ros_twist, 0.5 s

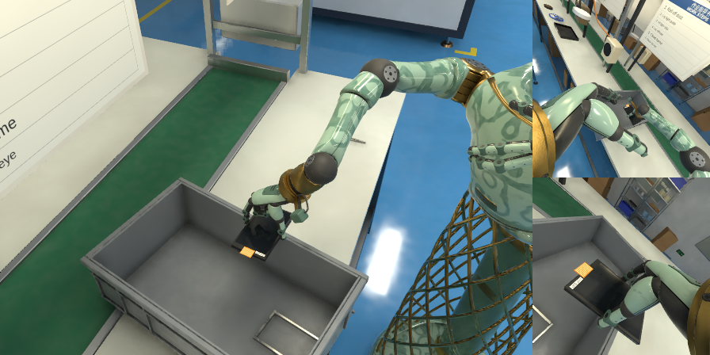R 551 -139 216, 8 7 -99, 62 -78 -1, 50, tips 12 -4 105, 12 79 105, 5 37 53. L 301 82 541, 22 -91 -36, -88 -35 33, 81, tips 13 10 103, 18 -89 104, 3 -89 105. Camera 779 413 908, -29 -67 -68, -92 39 0

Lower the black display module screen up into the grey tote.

right_twist: {linear: {x: 0.048, y: 0.037, z: -0.002}, angular: {x: 0.01, y: 0.00, z: 0.00}}
right_gripper: {position: 0.035}
right_thumb: {thumb_x: 0.000, thumb_y: 0.000, thumb_z: 0.000}
right_index: {index_x: 0.000, index_y: 0.000, index_z: 0.000}
right_middle: {middle_x: 0.000, middle_y: 0.000, middle_z: 0.000}
left_twist: {linear: {x: 0.000, y: 0.000, z: 0.000}, angular: {x: 0.00, y: 0.00, z: 0.00}}
left_gripper: {position: 0.081}
left_thumb: {thumb_x: 0.000, thumb_y: 0.000, thumb_z: 0.000}
left_index: {index_x: 0.000, index_y: 0.000, index_z: 0.000}
left_middle: {middle_x: 0.000, middle_y: 0.000, middle_z: 0.000}
